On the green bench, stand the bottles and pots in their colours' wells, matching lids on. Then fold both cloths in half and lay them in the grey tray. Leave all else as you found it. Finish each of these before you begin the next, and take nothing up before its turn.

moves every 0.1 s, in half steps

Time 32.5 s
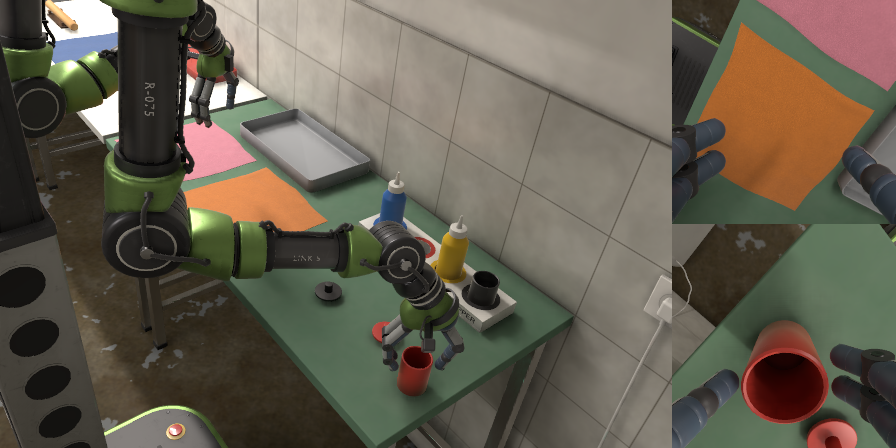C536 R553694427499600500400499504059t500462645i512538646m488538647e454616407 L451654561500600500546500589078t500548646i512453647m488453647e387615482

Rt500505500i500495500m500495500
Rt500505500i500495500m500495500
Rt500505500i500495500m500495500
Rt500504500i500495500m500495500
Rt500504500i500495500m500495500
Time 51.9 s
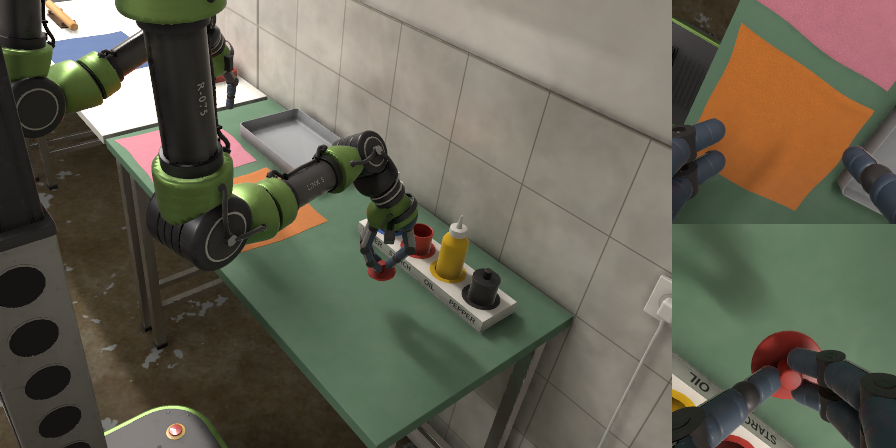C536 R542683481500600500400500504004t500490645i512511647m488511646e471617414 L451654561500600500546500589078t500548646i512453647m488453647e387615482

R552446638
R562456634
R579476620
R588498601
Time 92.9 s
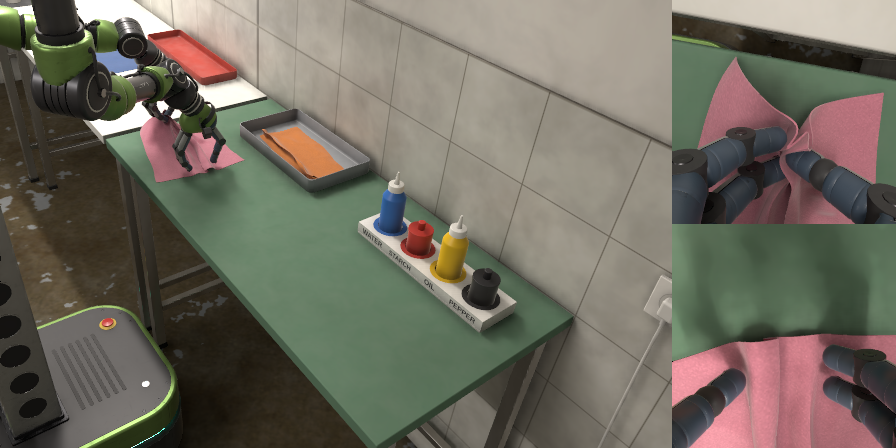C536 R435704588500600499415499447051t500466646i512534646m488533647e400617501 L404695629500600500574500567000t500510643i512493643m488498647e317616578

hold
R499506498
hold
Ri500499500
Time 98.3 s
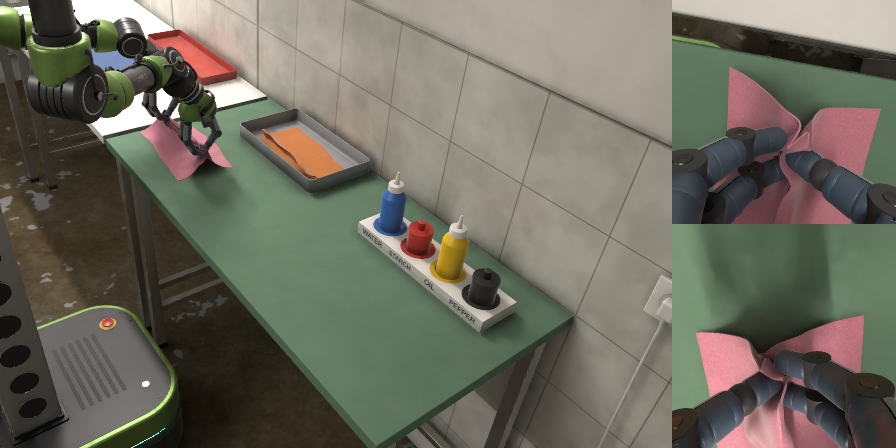C536 R435695588500600500415500447000t500489642i512502646m488502644e400617497 L404695629500600500574500567000t500510643i512493643m488498647e317616578

hold
hold
R500472500 L502470499502500499500
R506442500 L509438498
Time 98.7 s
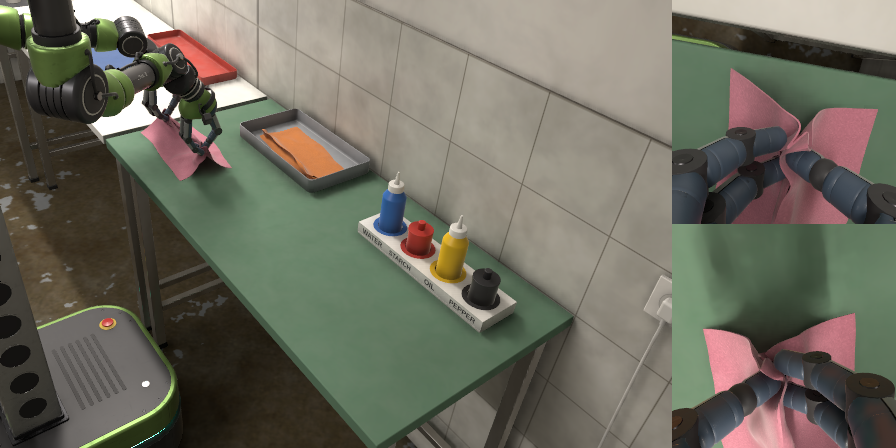C536 R435694588500600499415500447000t500489642i512502646m488502644e399617497 L404694630500600500574500567000t500510643i512493643m488498647e317616578

R521406506 L524402500
R539388508 L545386503
R566386514502500499500 L572384509502500499500
R590394517503502497500 L591394513503502497500
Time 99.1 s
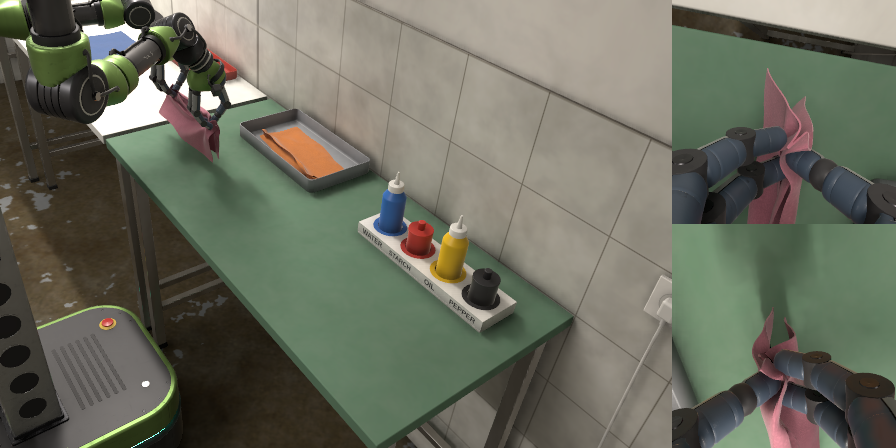C536 R441676589500600500415500447000t500489642i512502646m488502644e400617498 L410677630500600501574499567000t500510643i512493643m488498647e320616580

R608412520506504492500 L608412520505502493500
R620428522509506489500 L619428521508504488500
R626446522512506484500 L626444522511504485500
R632458523515508481500 L629456520515506481500
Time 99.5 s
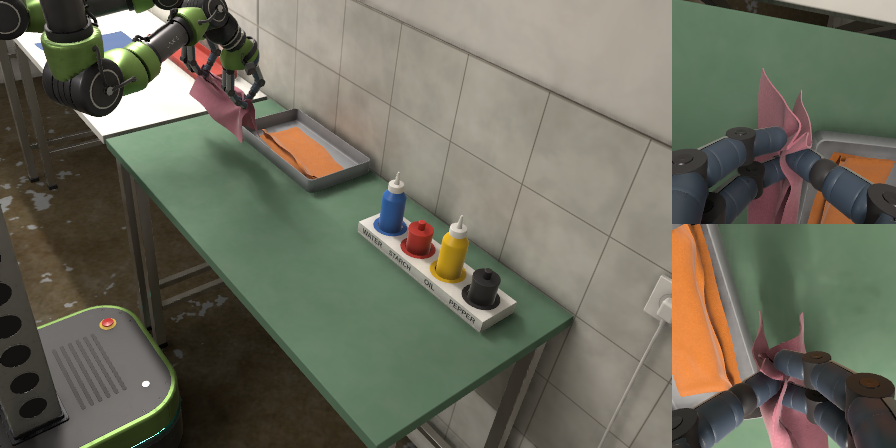C536 R464662594506600506414508450000t500489642i512502646m488502644e403617505 L433662634507600506575491565000t500510643i512493643m488498647e334617587

R635472523516508478500 L633470521517506480500
R637480523518508479500 L633482521518508479500
R637492523520508477500 L636492522518506479500
R637502523520510477500 L635502523520506477500
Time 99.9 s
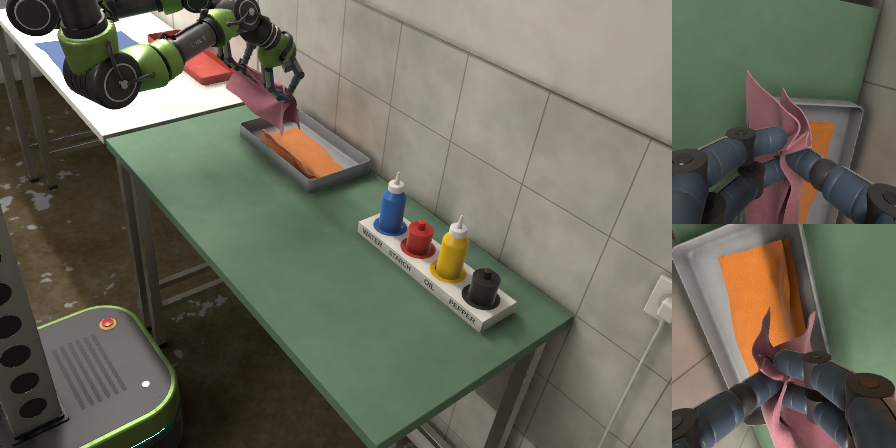C536 R485659598517597514413522455000t500489642i512502646m488502644e409616512 L454659638518597514576477561000t500510643i512493643m488498647e349616592

R636514524520510477500 L636512522520506477500
R636522524520508480500 L635522523518508479500
R633534524518506481500 L632534523517506480500
R626544522515506484500 L623546522515504484500
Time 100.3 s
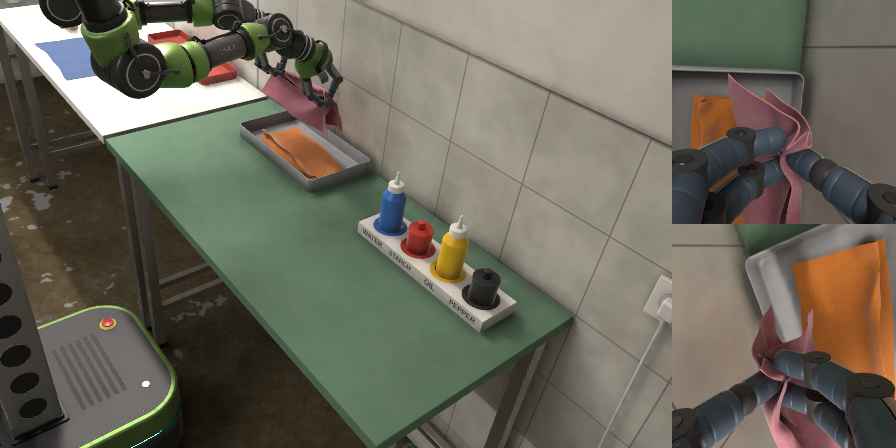C536 R512663603531592524415538464000t500489642i512502646m488502644e419613519 L481663643531592525574460554000t500510643i512493643m488498647e365611596

R602552519 L601552518509504489500
R574552515506502495500 L574552512
R540542510 L542542506
R517530501 L516532500
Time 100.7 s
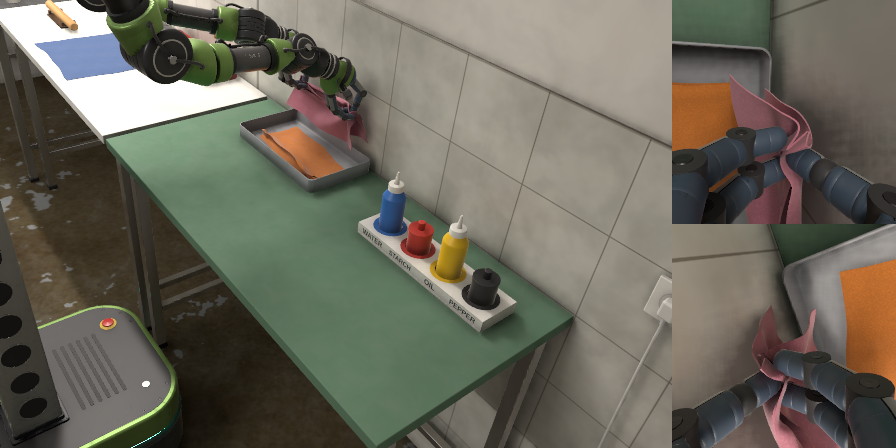C536 R526672605534590527415542467000t500489642i512502646m488502644e429608526 L494672645534590527574456552000t500510643i512493643m488498647e381603599

R493526492 L492528491
R476532481 L474532483
R462544472498500501500 L462544475498500501500
R456554465495500504500 L454554469497500505500
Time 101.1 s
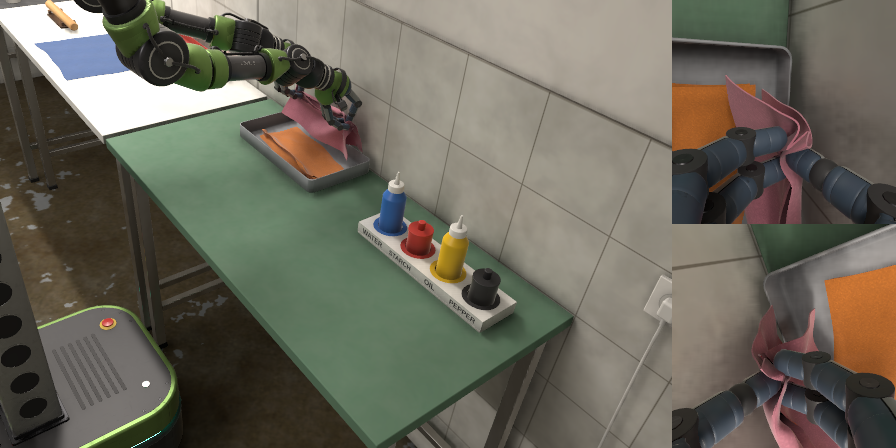C536 R523677603534590527415542467000t500489642i512502646m488502644e428609525 L492677643534590527573456552000t500510643i512493643m488498647e381603599

R454558463489500512500 L451558466489500512500
R453560461483500520500 L450560464483500520500
R453558464478500530500 L450560464477500528500
R453560464475500532500 L453558464475500532500
